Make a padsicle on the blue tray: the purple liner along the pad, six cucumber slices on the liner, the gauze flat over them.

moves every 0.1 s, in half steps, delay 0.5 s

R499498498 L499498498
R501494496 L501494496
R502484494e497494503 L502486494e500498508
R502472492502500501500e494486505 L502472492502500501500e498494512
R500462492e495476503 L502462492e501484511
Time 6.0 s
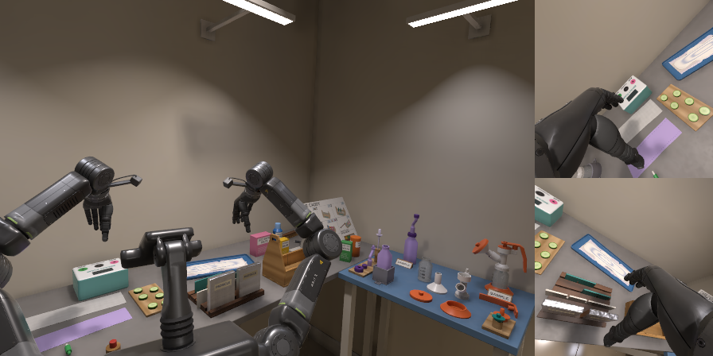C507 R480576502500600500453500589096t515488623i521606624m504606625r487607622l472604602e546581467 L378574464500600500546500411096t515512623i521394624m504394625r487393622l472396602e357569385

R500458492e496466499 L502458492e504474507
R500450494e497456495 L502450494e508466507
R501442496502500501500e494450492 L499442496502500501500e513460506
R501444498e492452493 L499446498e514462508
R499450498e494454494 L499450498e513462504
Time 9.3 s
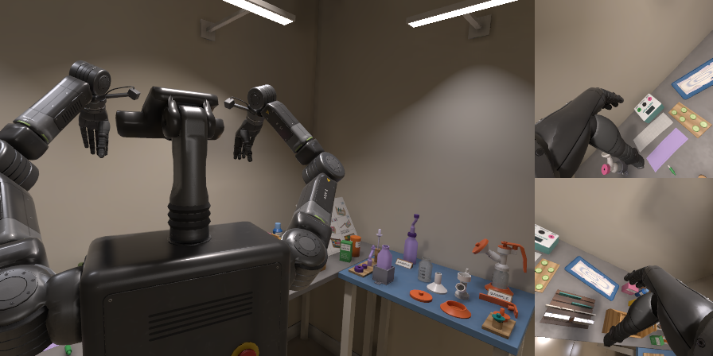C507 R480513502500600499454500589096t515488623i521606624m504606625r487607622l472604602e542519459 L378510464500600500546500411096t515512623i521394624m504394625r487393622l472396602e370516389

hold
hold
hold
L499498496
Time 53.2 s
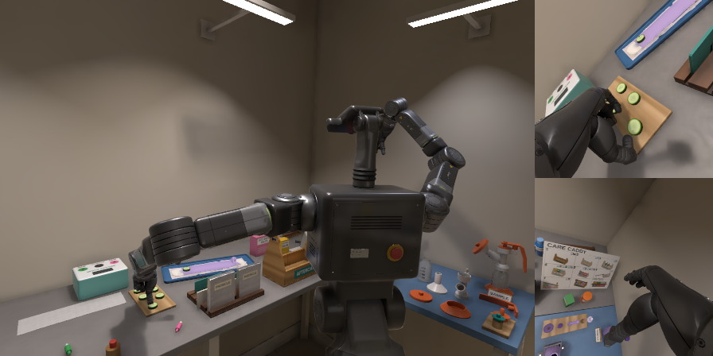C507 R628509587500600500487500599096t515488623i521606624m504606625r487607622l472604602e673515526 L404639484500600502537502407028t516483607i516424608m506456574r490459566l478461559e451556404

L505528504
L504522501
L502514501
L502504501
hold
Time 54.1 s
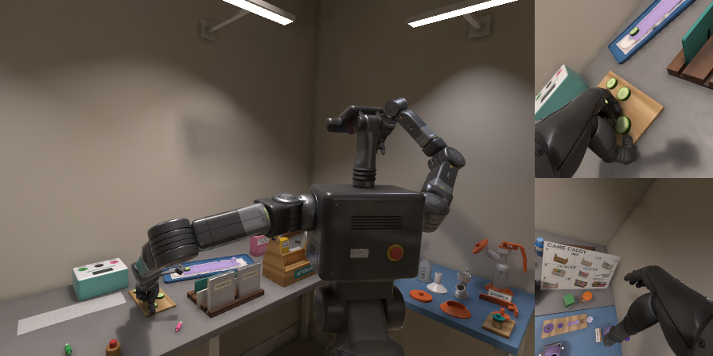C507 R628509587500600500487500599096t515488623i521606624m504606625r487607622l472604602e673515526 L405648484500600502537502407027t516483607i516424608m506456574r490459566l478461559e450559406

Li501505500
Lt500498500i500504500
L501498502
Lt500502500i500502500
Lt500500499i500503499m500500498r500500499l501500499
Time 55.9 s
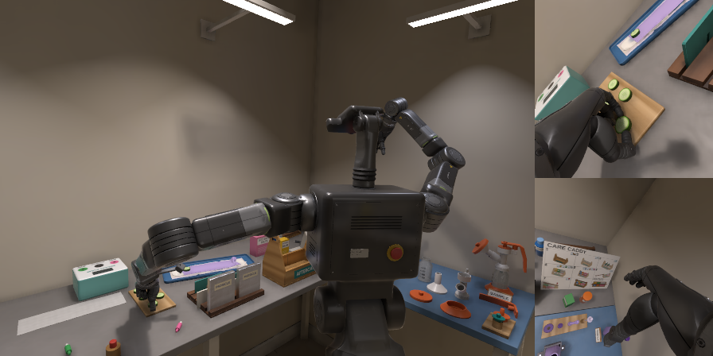C507 R628509587500600500487500599096t515488623i521606624m504606625r487607622l472604602e673515526 L405645484500600502537502407015t516476606i517435608m506456570r490460562l478461556e450558406

L501498502l500500501
Ll500500501
L503496509m500500501r500500501
L506494521
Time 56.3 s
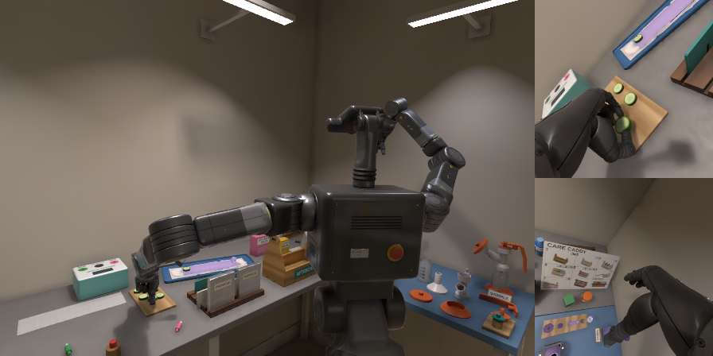C507 R628509587500600500487500599096t515488623i521606624m504606625r487607622l472604602e673515526 L405640484500600502537502407015t516476606i517435608m506456570r490459562l479460556e451556404

L509490545m500500501
L513486573l500500501e470488545
L518482598e461490559
L521484611e461496574
L523490616500496500500e461502580
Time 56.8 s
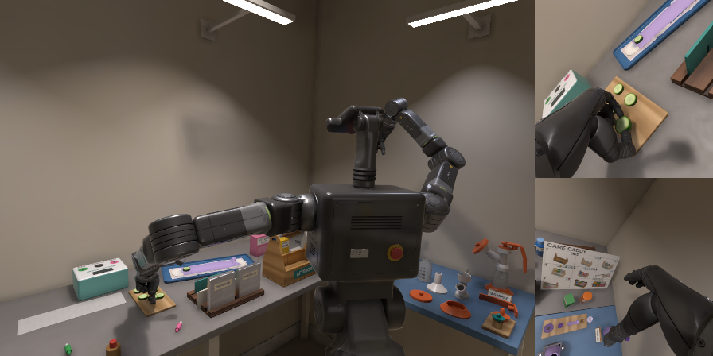C507 R628509587500600500487500599096t515488623i521606624m504606625r487607622l472604602e673515526 L406640486500600502537502407015t516476606i517435608m506456572r490460564l479461558e450555405

L525494618500494500500
L525500616499494502500
L526504614501494502500
L528508615502494501500
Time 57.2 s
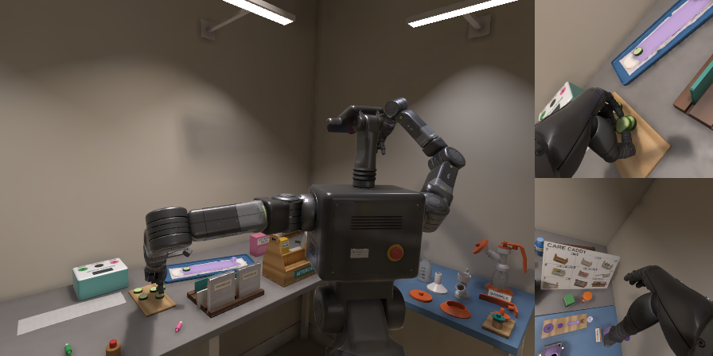C507 R628509587500600500487500599096t515488623i521606624m504606625r487607622l472604602e673515526 L409637503500600501537501407015t516476606i517435608m506456573r490460564l478461559e443553416

L529510611
L531512612500496500500
L533516610m500500501r500500501
L532518595
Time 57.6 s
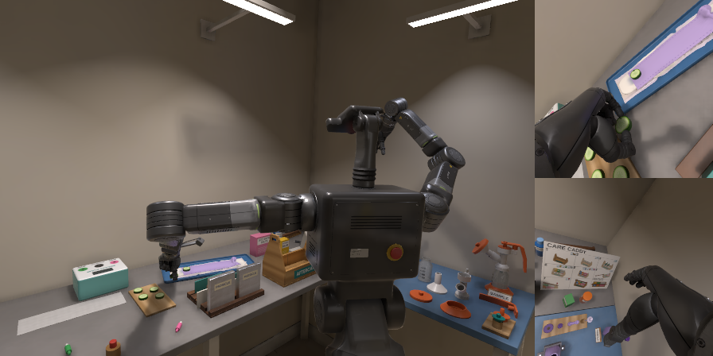C507 R628509587500600500487500599096t515488623i521606624m504606625r487607622l472604602e673515526 L414638527499600501540501409015t516476606i517435608m506456573r490460564l478461559e436553435

L527520575e509502586
L517520547
L509520524502502501500
L503518503
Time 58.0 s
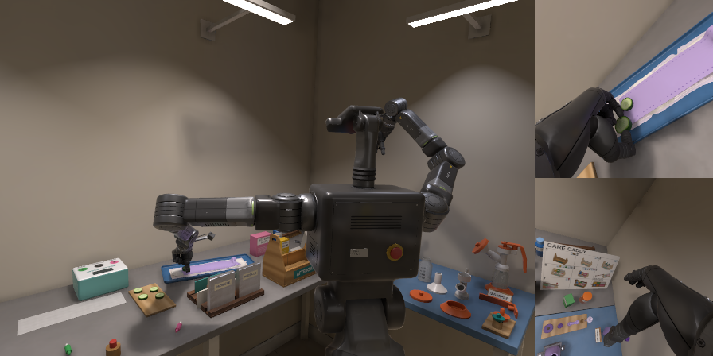C507 R628509588500600500487500599096t515488623i521606624m504606625r487607622l472604602e673515526 L419641549500600501543501410015t516476606i517435608m506456573r490460565l478461559e434554458

L501508498
hold
hold
L502498499
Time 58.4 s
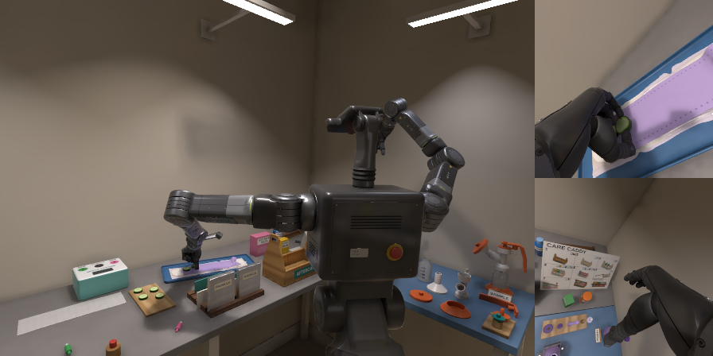C507 R628509588500600499487501599096t515488623i521606624m504606625r487607622l472604602e673515526 L423646561500600501543501410015t517475606i517435608m506457573r490460565l478461559e436555472

hold
hold
hold
L501496496
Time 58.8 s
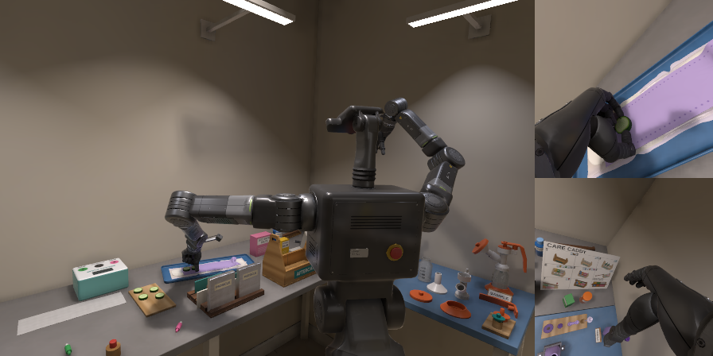C507 R628509588500600500487500599096t515488623i521606624m504606625r487607622l472604602e673515526 L423647561500600502542502409015t517476606i517435608m506457573r490460565l478461559e436555472

hold
hold
L502498499
hold
Lt501500500i500501500
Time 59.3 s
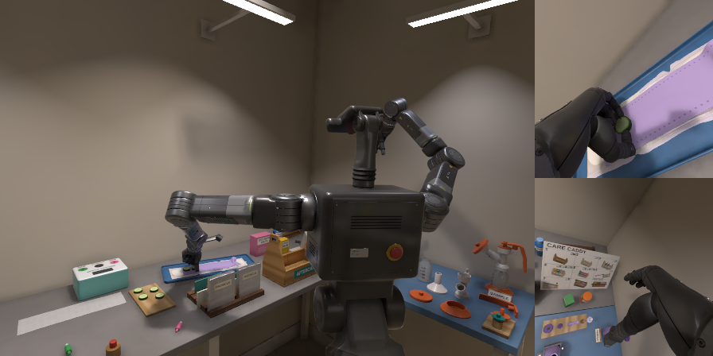C507 R628509588500600499487501599096t515488623i521606624m504606625r487607622l472604602e673515526 L423647561500600502542502409015t516475606i517435608m506457573r490460565l478461559e436555472

L502496499t500502500i500498500
L503492497t499505500i499493500
L501484496t499506500i499490499m500500501r500500501l501500501
L499476491t499505500
L494470473
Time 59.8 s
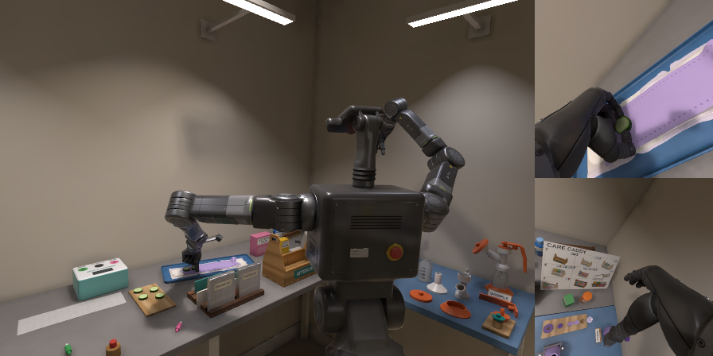C507 R628509588500600499487501599096t515488623i521606624m504606625r487607622l472604602e673515526 L423647561500600502542502409015t516475606i517435608m506457573r490460565l478461559e436555472

L489466448502498501500t500501500
L480472421501496502500
L475480403502496501500
L472488393500496500500
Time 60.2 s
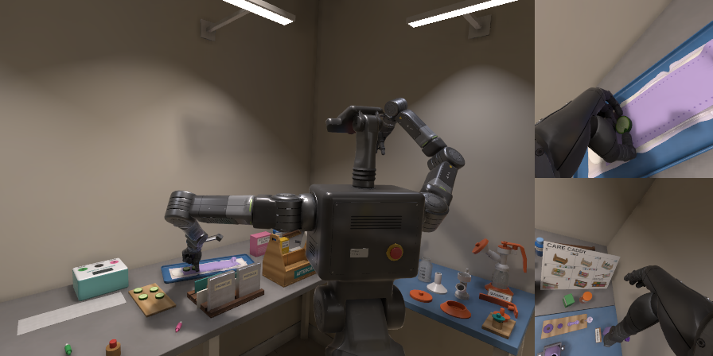C507 R628509588500600499487501599096t515488623i521606624m504606625r487607622l472604602e673515526 L423646560500600502542502409025t516481606i516426608m506457574r490460566l479461559e435554471

L471490395497494497500
L471494395493492496500
L470496399493492496500
L471498397494492498500e523504417
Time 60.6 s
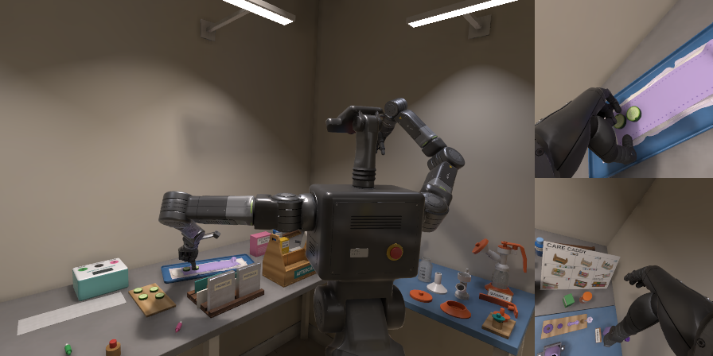C507 R628509588500600499487501599096t515488623i521606624m504606625r487607622l472604602e673515526 L420640549499600503544503410027t516483606i516424607m506456574r490460566l479461560e434553454

L472496399498494499500e526502416
L475498404502494501500e531504418
L478498414505496504500e527494431
L486500437e523496451
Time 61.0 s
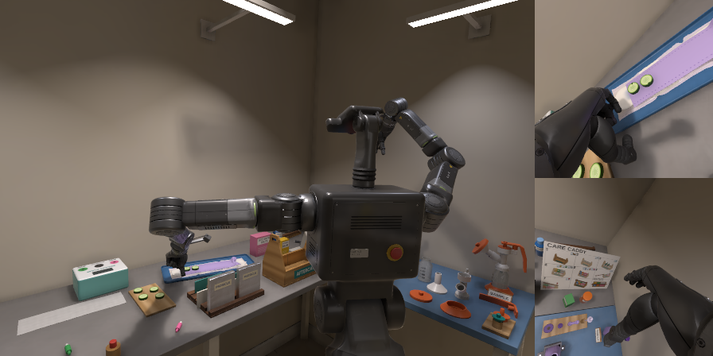C507 R628509587500600500487500599096t515488623i521606624m504606625r487607622l472604602e673515526 L414639530500600501547501412027t516483606i516424607m506456574r490460566l479461560e435553440

L491498462
L496498484
L499498496500498500500
hold
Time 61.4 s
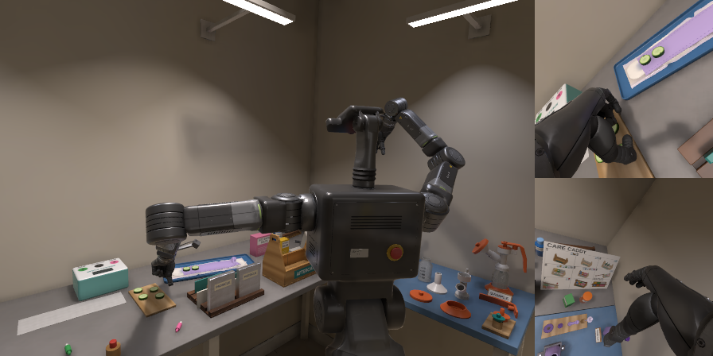C507 R628509587500600500487500599096t515488623i521606624m504606625r487607622l472604602e673515526 L408639508501600500552500415027t516483606i516424607m506456574r490460566l479461560e442553419

hold
hold
hold
hold
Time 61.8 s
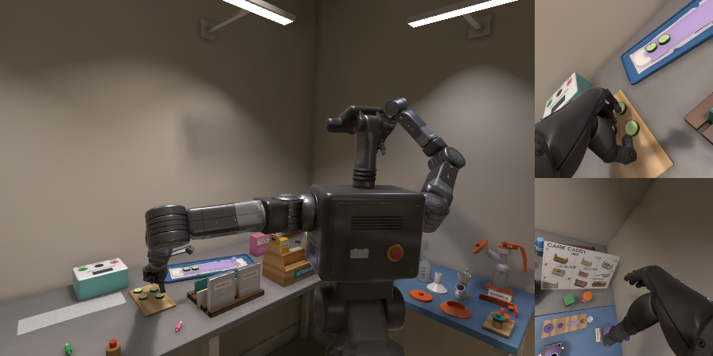C507 R628509587500600500487500599096t515488623i521606624m504606625r487607622l472604602e673515526 L406639500500600501552501415027t516483606i516424607m506456574r490460566l479461560e444553415

L503500503
hold
L501498502
hold
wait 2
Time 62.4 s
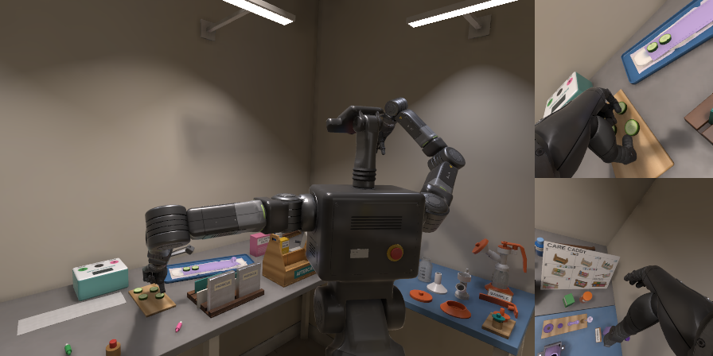C507 R628509587500600500487500599096t515488623i521606624m504606625r487607622l472604602e673515526 L406639500500600502553502415027t516483606i516424607m506456574r490460566l479461560e444553415

L501510502
L501522502
L501530502
L501532502
L501528502
L502522501
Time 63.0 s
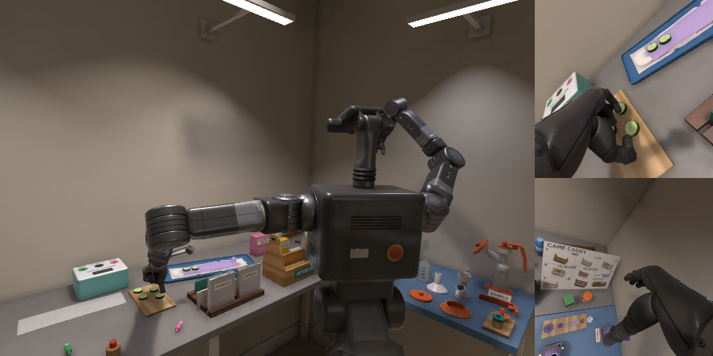C507 R628509587500600500487500599096t515488623i521606624m504606625r487607622l472604602e673515526 L406639501500600502553502415027t516483606i516424607m506456574r490460566l479461560e443553416

L502512501
L502504501
hold
hold
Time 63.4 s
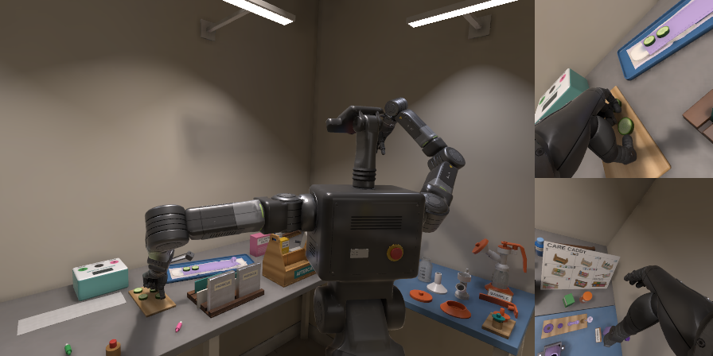C507 R628509587500600500487500599096t515488623i521606624m504606625r487607622l472604602e673515526 L406646501500600501553501415027t516483606i516424607m506456574r490460566l479461560e442554419

Lt501498500i500502500
L502500501t501496500i500505500
Lt501496500
Lt501496500i501505500
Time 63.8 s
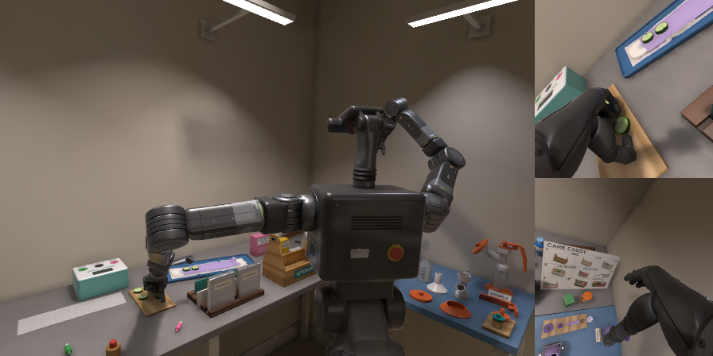C507 R629509587500600500487500599096t515488623i521606624m504606625r487607622l472604602e673515526 L406648501499600502553502415027t515482606i516424607m506456574r490460566l479461560e441555420

Li501504500
hold
Lt501498500
Lt501497501
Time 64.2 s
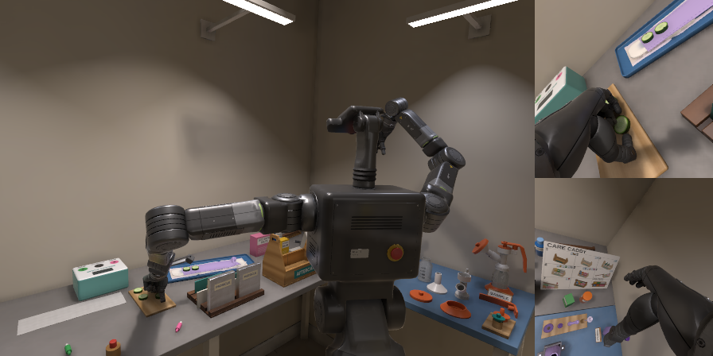C507 R628509587500600500487500599096t515488623i521606624m504606625r487607622l472604602e673515526 L406648501500600501553501415022t516480606i517428607m506456574r490460566l479461560e441555420

Lt500499500i500502500m500500499r500500499l500500499
Lm500500497r500500497l500500498
Lt500499500i500502500l500500497
L500496500i500502500m500500497r500500497
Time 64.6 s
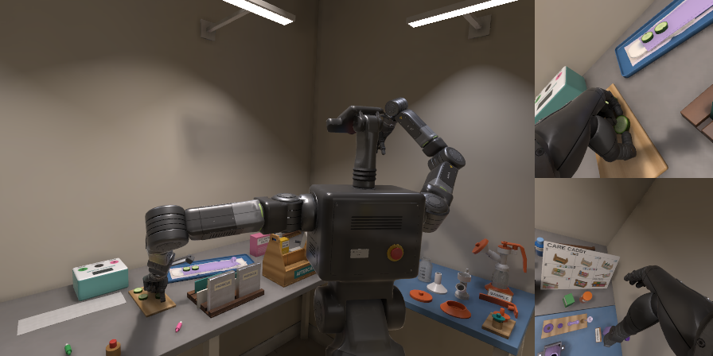C507 R628509587500600500487500599096t515488623i521606624m504606625r487607622l472604602e673515526 L406648501500600501553501415018t517477606i518432607m506456574r490460566l479461560e441555420

L500492500m500500498r500499498l500500498
L500484500t500499500i500502500
L501472502m500500499
L502466501
L502468501
L502474501m500500501r500500501l500500501
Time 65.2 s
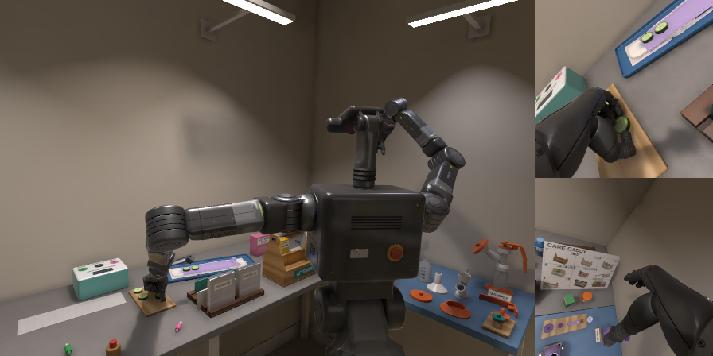C507 R628509587500600500487500599096t515488623i521606624m504606625r487607622l472604602e673515526 L406648501500600501553501415016t517476606i518433607m506456571r490460563l479461557e441555420

L502484501m500500502
Lr500500502
Ll501500501
Lm500500501
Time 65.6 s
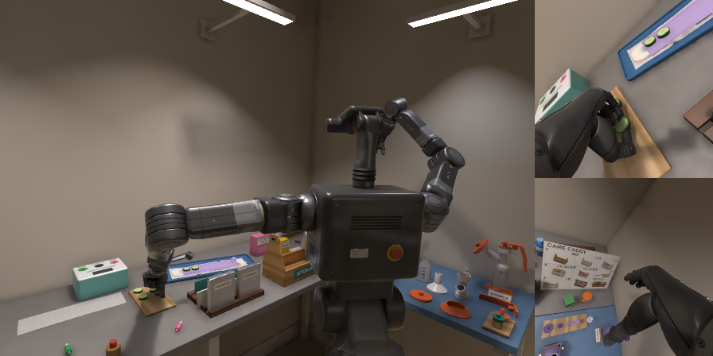C507 R628509587500600500487500599096t515488623i521606624m504606625r487607622l472604602e673515526 L405644501500600502553502415015t517475606i517434608m506456570r490459562l479461556e442553418

hold
L504496507500502500500m500500501r500501501l500500501
L507496519e494506506
L512494537498502499500m500500501e491510524
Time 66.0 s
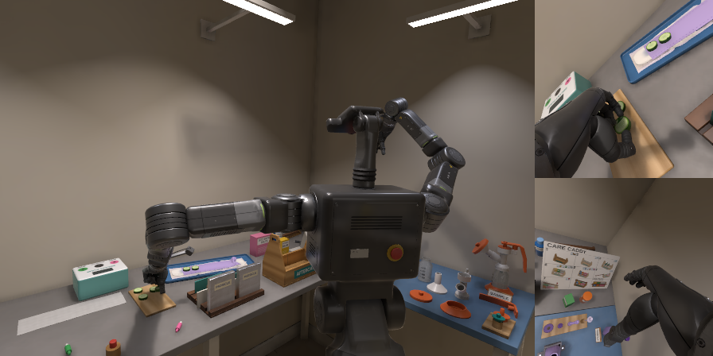C507 R628509587500600500487500599096t515488623i521606624m504606625r487607622l472604602e673515526 L405640501500600502553502415015t517475606i517434608m506456571r490459564l479461558e443552417

L519494562496502499500e480508544
L525492583494504498500e475506561
L533492598495504496500
L539490600
L545490599502502501500
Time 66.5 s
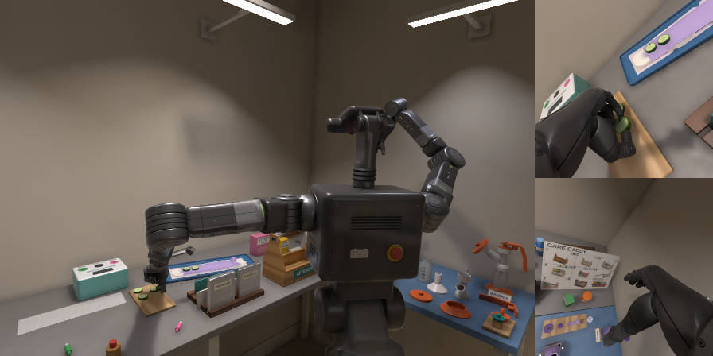C507 R628509587500600500487500599096t515488623i521606624m504606625r487607622l472604602e673515526 L406640503500600501552501415015t517475606i517434608m506457572r490460565l479461558e442552418

L547492598503502503500
L550496597503502503500
L549500594503502503500
L550504597503504503500
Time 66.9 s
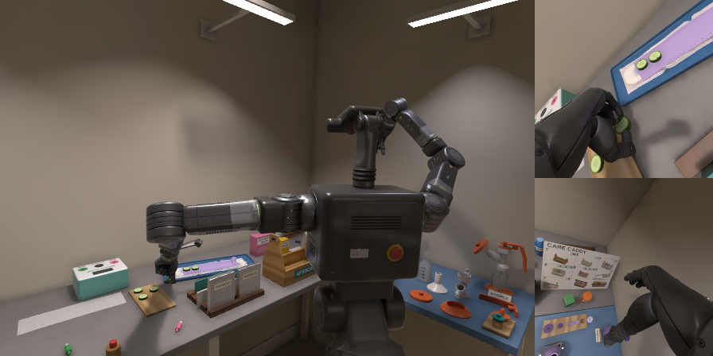C507 R628509587500600500487500599096t515488623i521606624m504606625r487607622l472604602e673515526 L412639522502600498550497413015t517475606i517434608m506457573r490460565l479461558e437554433

L546510596504506501500e501496601
L543516593502510501500
L534518579502510501500
L527524556
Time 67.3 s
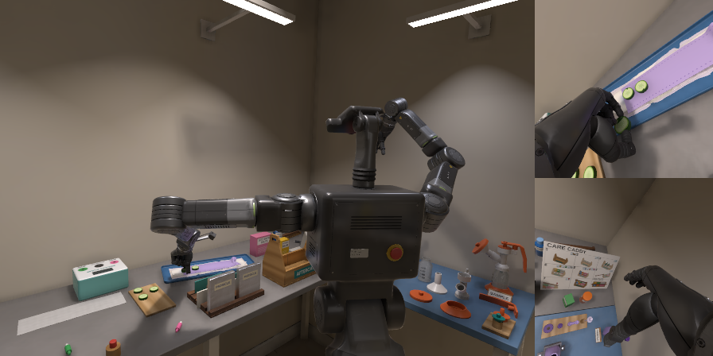C507 R628509587500600500487500599096t515488623i521606624m504606625r487607622l472604602e673515526 L420639539501600500549499413015t517475606i517434608m506457573r490460565l479461558e434554446

L515522532502502501500
L509522513502502501500
L504516501
hold
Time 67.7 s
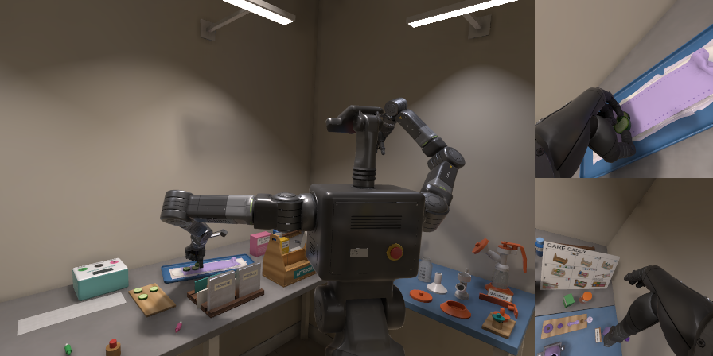C507 R628509588500600499487500599096t515488623i521606624m504606625r487607622l472604602e673515526 L430642560500600501544501410015t517475606i517434608m506457573r490460565l479461558e435553470

hold
hold
hold
hold
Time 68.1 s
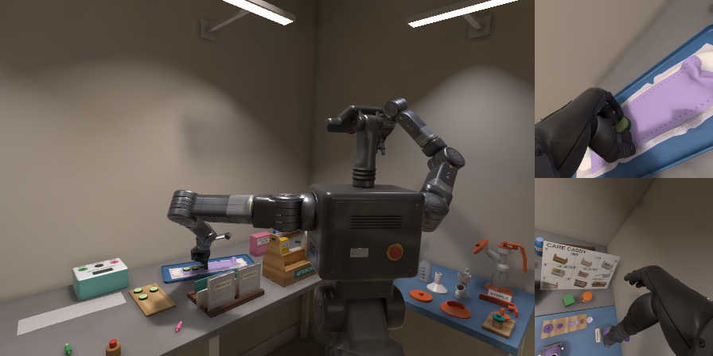C507 R628509588500600499487501599096t515488623i521606624m504606625r487607622l472604602e673515526 L432647564500600502543502409015t517475606i517434608m506457573r490460565l479461558e437555476

L501496498
L501496496
hold
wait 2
L501496498t500501500i500499500
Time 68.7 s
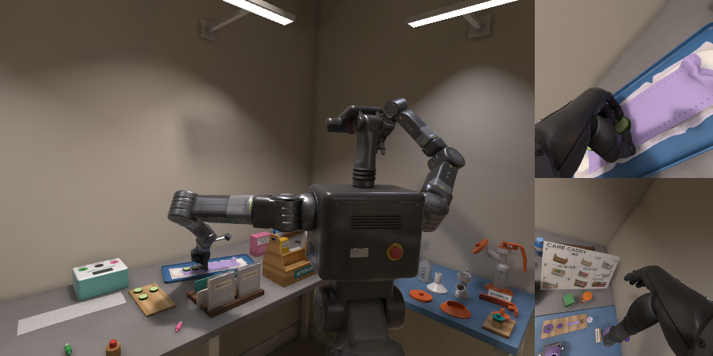C507 R628509588500600499487501599096t515488623i521606624m504606625r487607622l472604602e673515526 L432647564500600502543502409015t517475606i517434608m506457573r490460565l479461558e437556476

L501492498t500503500i500496500m500500501r500500501l500500501
L501484498t499506500i499491500
L498474493t499506500i499491500m500500501
L486464471
L470460447501502502500t500502500
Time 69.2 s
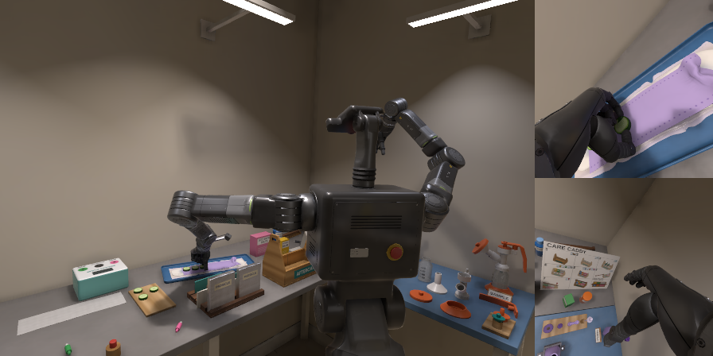C507 R628509588500600499487501599096t515488623i521606624m504606625r487607622l472604602e673515526 L432647564500600502542502409015t517475606i517434608m506457573r490460565l479461558e437555475

L455464421502504501500
L446472410502504501500
L440480402502504501500
L440488402500504500500
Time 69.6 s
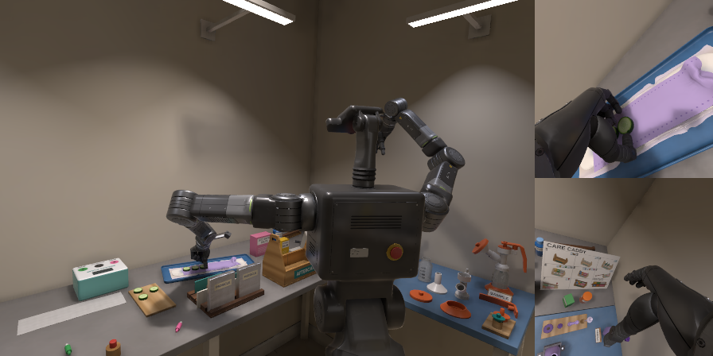C507 R628509588500600499487501599096t515488623i521606624m504606625r487607622l472604602e673515526 L431643562500600502542502409026t516482606i516424608m506457574r490460566l479461559e436554472

L437496404
L437502405496500499500e514508427
L439504406e515512429
L439506404498502499500e516508434
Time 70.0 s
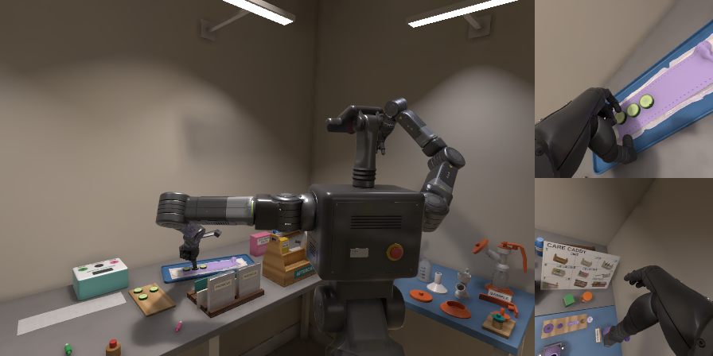C507 R628509588500600499487500599096t515488623i521606624m504606625r487607622l472604602e673515526 L422637548499600503541503409027t516483606i516423608m506457574r490460566l479461559e434553457

L440506402e519508439
L440502400
L448502405500504500500
L455500415
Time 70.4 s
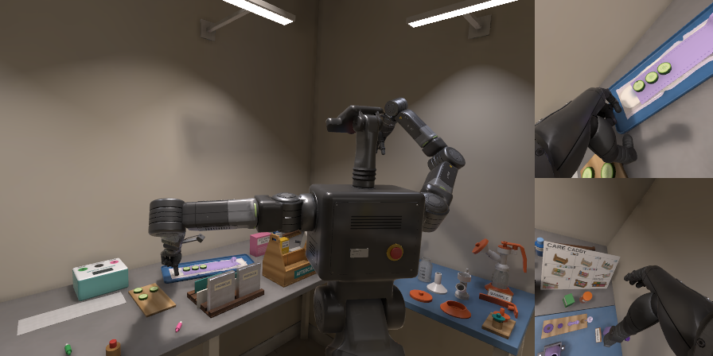C507 R628509588500600499487500599096t515488623i521606624m504606625r487607622l472604602e673515526 L407637526500600502540502408027t516483607i516423608m506457574r490460566l479461559e436555436

L467500438
L480500463
L490498484
hold
